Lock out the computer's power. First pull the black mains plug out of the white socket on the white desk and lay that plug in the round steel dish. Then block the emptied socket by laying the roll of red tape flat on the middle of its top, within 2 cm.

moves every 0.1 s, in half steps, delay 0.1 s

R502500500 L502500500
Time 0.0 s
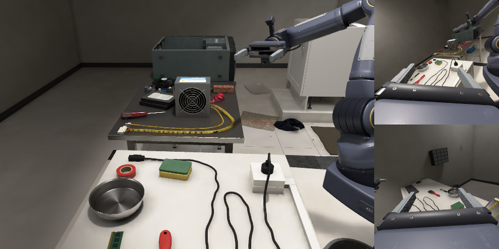C527 R550558474439507421422511562110e643520479 L591569332438507578574538556110e683522321

R504510490504500498500
R505528474510502496500
R508550454518500491500
R513568437523498487460
R517580429525496487460
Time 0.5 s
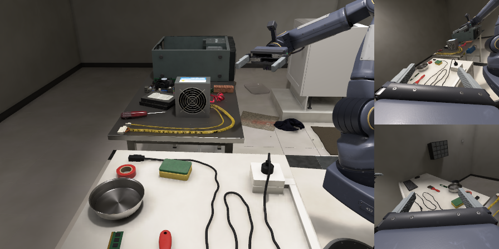C527 R551565467439517422422509563109e644519476 L592569332438507578574538556110e683522321

R519586427525492487463
R519590427527488487500
R519592431527486487500
R519594433527482487500
R519594437526478489500
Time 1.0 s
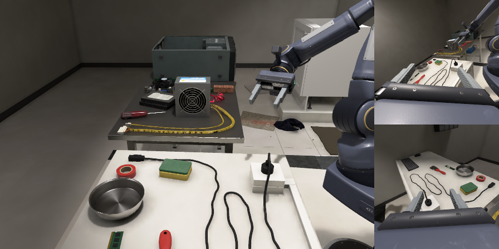C527 R555589448450542424418504557065e644517471 L592569332438507578574538556110e683522321

R519594439526476491500
R516590447524476491500
R514576459520478493500
R509556474516484495500
R507532486510490498500
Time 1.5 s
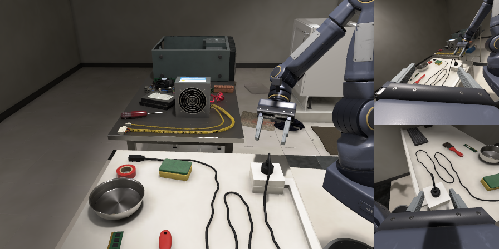C527 R559612434469561427408500539065e626514470 L591569332438507578574538556110e683522321

R504512494
hold
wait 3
R502498502
R502496502
hold
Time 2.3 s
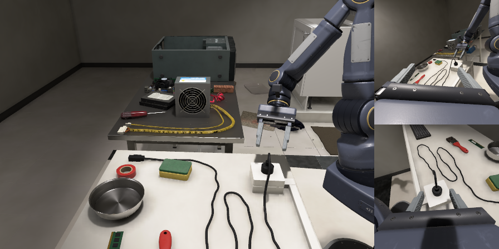C527 R560614432472563428407500536065e622514469 L591569332438507578574538556110e683522321

hold
R500502500500500500495
R498516490
R493534480
R491546472
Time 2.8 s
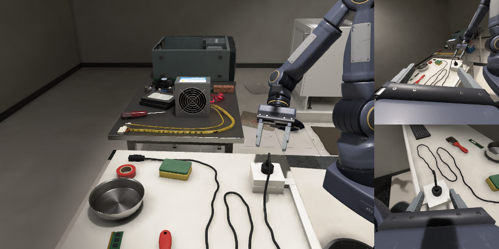C527 R559615432472563428407500536065e620514469 L592569332438507578574538556110e683522321

R489552468
R491544468
R493532476500500502460
R497516486500500502460
R500506494500500500460
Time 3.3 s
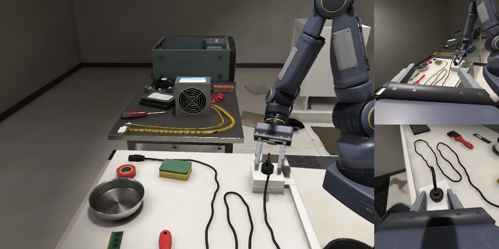C527 R556627424472563428407500536046e598516460 L591569331438507578574538556110e683522321

R500500498500500500465
hold
hold
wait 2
R500486498
R500472498
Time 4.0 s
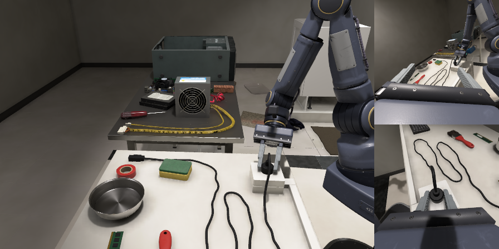C527 R556628424472563428407500536035e596516459 L592569332438507578574538556110e683522321

R502456498
R502444500 L504496502
R500448500
R500458500
R500474502
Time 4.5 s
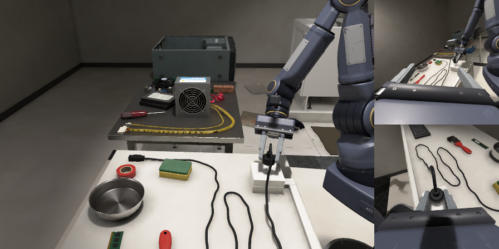C527 R556618423472563428407500536035e613514467 L592569332438507578574538556110e683522321

hold
hold
hold
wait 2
R504498500
hold
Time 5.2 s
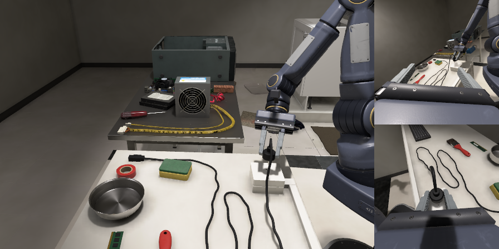C527 R556615423472563428407500536035e618514469 L591569332438507578574538556110e683522321

hold
hold
R480494497
R456490492502504500500
R429488487502506498500
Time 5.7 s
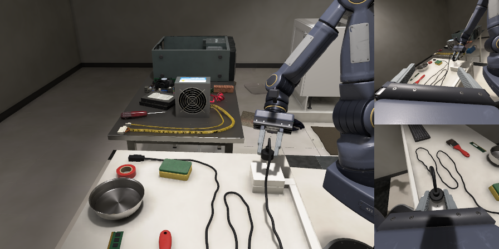C527 R553615423472563428407500536035e617514469 L591569332438507578574538556110e683522321

R413484484502508500500
R401486482504510500500
R399486480504512500500
R395488480502512500500
R397490480502512500500
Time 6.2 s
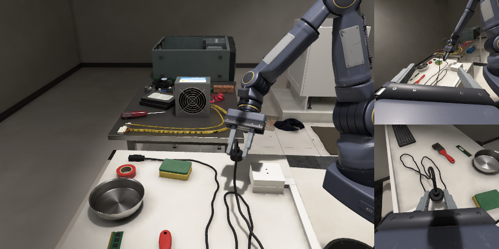C527 R529612418467566433410500544035e603515462 L591569332438507578574538556110e683522321

R397492480502512500500
R395494480504512500500
R397496480504514498500
R397498480502514498500e438528445
R397500480502514500500
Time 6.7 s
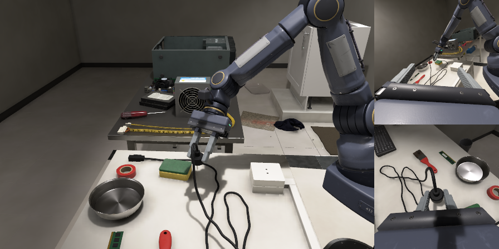C527 R501611413462569438415501553035e586519449 L591569332438507578574538556110e684522321

R395504480504514500500
R397506482504516500500
R397508482502518500500
R395512482502518500500
R395516482504518498500
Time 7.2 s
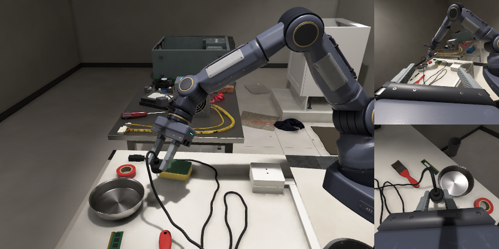C527 R474613407456571446423500564035e570530436 L591569332438507578574538556110e684521321

R403520484504520498500
R409520486504522498500
R429520489502518500500
R450516494502514500500
R474506499
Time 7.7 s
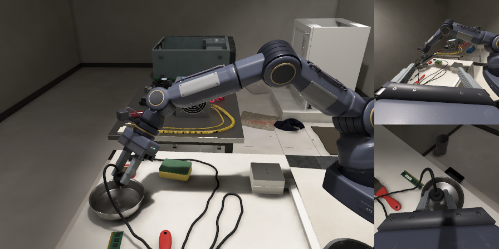C527 R451619403450574455433501575035e555548425 L591569332438507578574538556110e684521321

R492500500
hold
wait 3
R496516504500502500500
R492536504
R492548504500502502500
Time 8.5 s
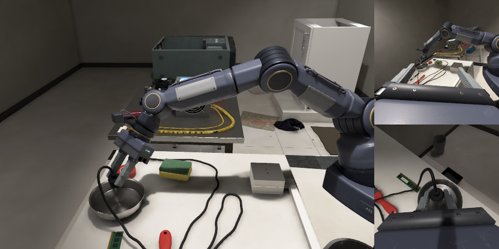C527 R449621403449574457435500576035e553553424 L591569332438507578574538556110e684521321

R496544502500502502500
R500536502
R500522500500500500524
R502510500
R502504500
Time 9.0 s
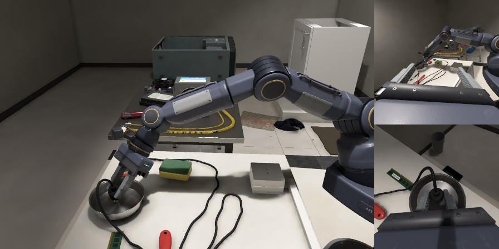C527 R447631403448574457436500577035e550558425 L591569332438507578574538556110e684521321

hold
hold
hold
hold
hold
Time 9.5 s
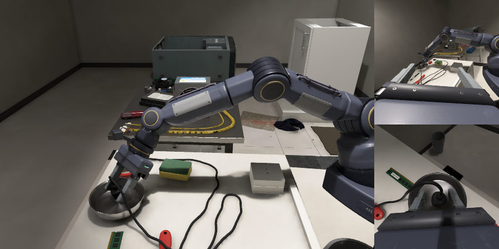C527 R447632403448574457436500577059e550559425 L591569332438507578574538556110e684521321

hold
hold
hold
hold
hold
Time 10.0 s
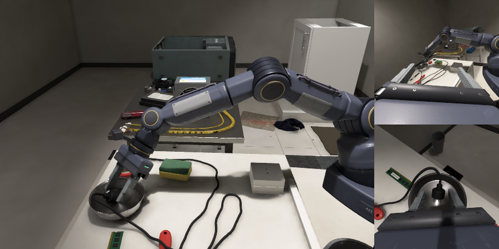C527 R447632403448574457436500577059e550559425 L591569332438507578574538556110e684521321

hold
R519488513e510482498
R535478529
R548470538
R552470546
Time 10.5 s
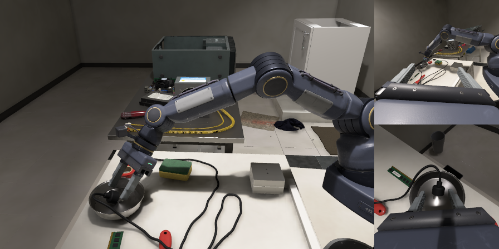C527 R450630406448574457436500577059e552554425 L591569332438507578574538556110e684522321

R546464554496504504500
R533460565492508508518
R512468584489512512500
R494480600489514516500
R484498603489516516500
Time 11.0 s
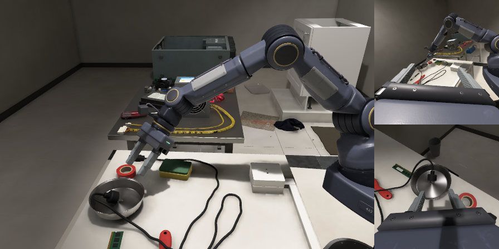C527 R459622422442569457440500580067e560540437 L591569332438507578574538556110e684522321

R482512595489514516500
R483522573491512514500e482526539
R486524549493510512500
R495514520
hold
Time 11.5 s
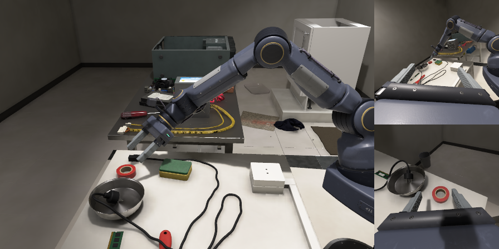C527 R455625443428556459450500587077e557544449 L591569332438507578574538556110e684521321

R502496500500500502500
hold
hold
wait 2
R502496498
hold
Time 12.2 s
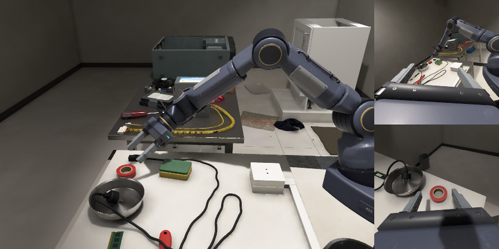C527 R455626444427555459451500587077e556545450 L591569332438507578574538556110e684522321

R502496498
hold
hold
hold
R492516498
R482536495
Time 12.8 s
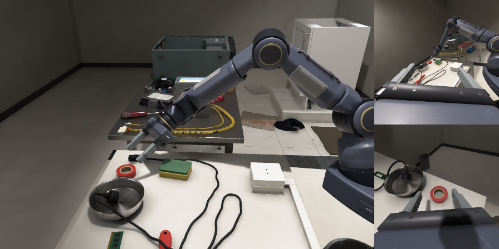C527 R454626444427555459451500587077e557545450 L591569332438507578574538556110e684521321

R474550491
R469550487
R473544487
R480534489500502500469
R488516495
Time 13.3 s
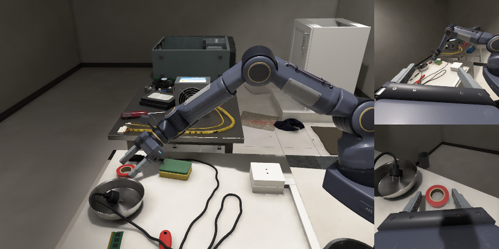C527 R447638441427555459451500587077e550556449 L591569332438507578574538556110e684521321

R496506496
hold
hold
hold
hold
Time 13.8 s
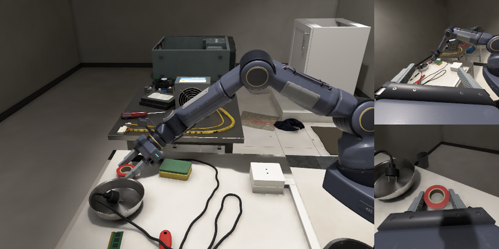C527 R446640440427555459451500587061e548559448 L591569332438507578574538556110e684521321

hold
R506474498500496500500
R510450498500490500500
R526424495500486500500
R544416492500482500500
R564416489500480500500e544432502
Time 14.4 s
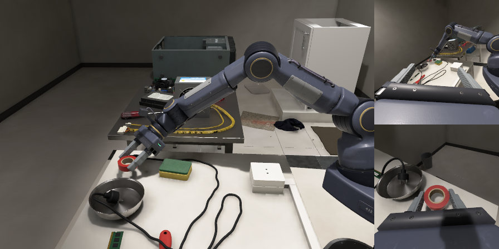C527 R449629439430555454445500584061e551553449 L591569332438507578574538556110e684521321

R584426486498478500500e552428506
R597442486498480500500
R603456486500480500500
R607468483500480500500
R609478483500480500500
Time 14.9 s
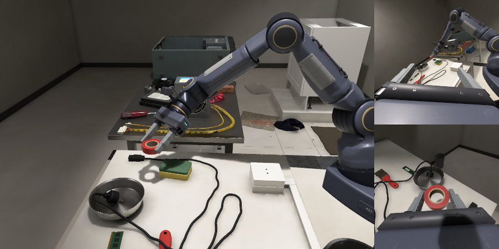C527 R472614436439555442431500573061e565535452 L591569332438507578574538556110e684522321

R613484483500482500500
R615490481500482500500
R613496481500482498500
R611502483500484498500
R613506485500484500500
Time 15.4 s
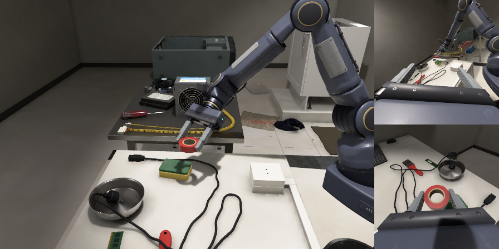C527 R501611431449555434421500561061e582523457 L591569332438507578574538556110e683522321

R613508485500484500500
R615512485500484500500
R611516483500484500500
R613520483500482500500
R609522485500484498500
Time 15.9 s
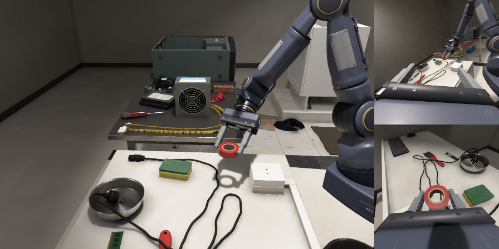C527 R530614427458554427413500550061e596517461 L591569332438507578574538556110e683522321

R605526486500484498500
R597526486500484500500
R580524487500486500500
R554518492502488500500
R528510497
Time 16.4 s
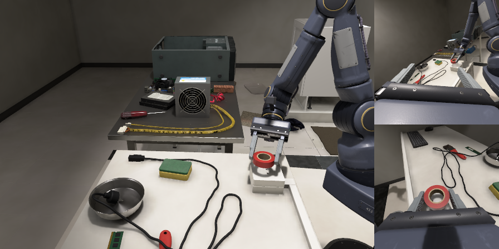C527 R554620423468554423408500538061e601516463 L591569332438507578574538556110e683522321

R512504499
hold
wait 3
R500500502
R500500504
hold
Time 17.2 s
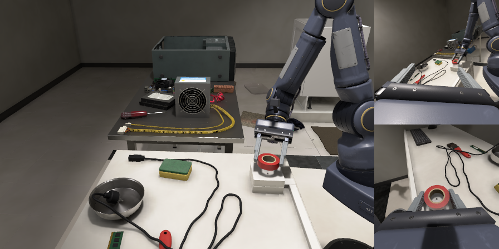C527 R556621423469555422407500536061e600516463 L591569332438507578574538556110e683522321

hold
hold
R502514498
R500528496
R500530498
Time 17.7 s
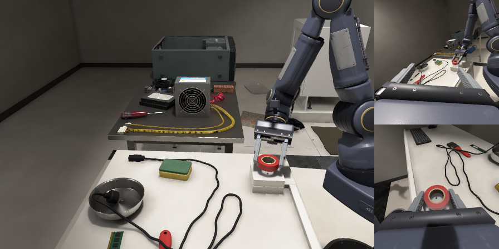C527 R556624423469555422407500536061e599516463 L592569332438507578574538556110e683522321

R502520500500500500524
R502510500
R502504500
hold
hold
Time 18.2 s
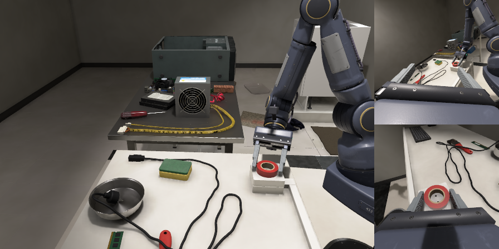C527 R556628423470555422407500536072e591519462 L591569332438507578574538556110e683522321

hold
hold
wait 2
R504482506
R507464512
R509444522
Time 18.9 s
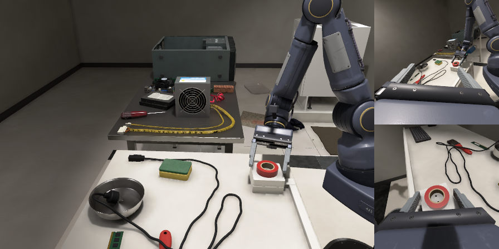C527 R556626423470555422407500536085e592519462 L591569332438507578574538556110e683522321

R511430528
R515428533
R516432535
R513448531
R509464522
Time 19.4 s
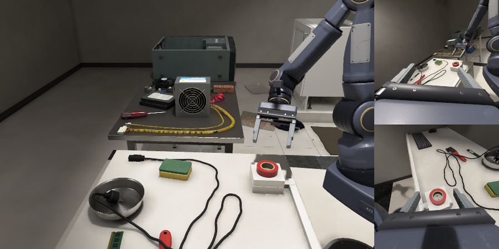C527 R559609431469555422407500537085e620513465 L591569332438507578574538556110e683522321

R505482512
hold
hold
hold
hold
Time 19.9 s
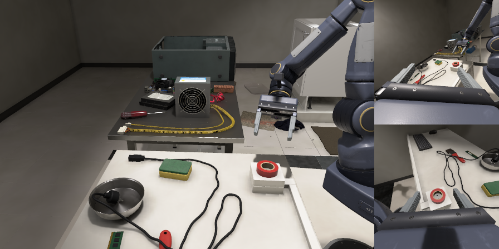C527 R560605433470555422407500536085e626513465 L591569332438507578574538556110e683522321

R502498500
hold
hold
hold
hold
hold
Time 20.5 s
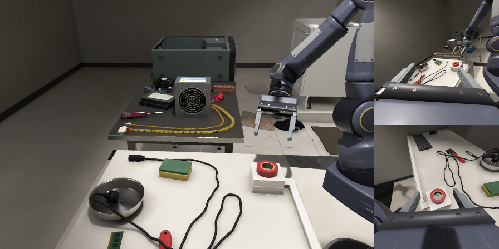C527 R560605433470555422407500536085e626513465 L591569332438507578574538556110e683522321

hold
hold
hold
hold
hold
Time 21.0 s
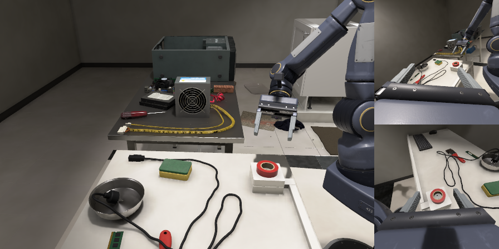C527 R560605433470555422407500536085e626513465 L591569332438507578574538556110e683522321

done
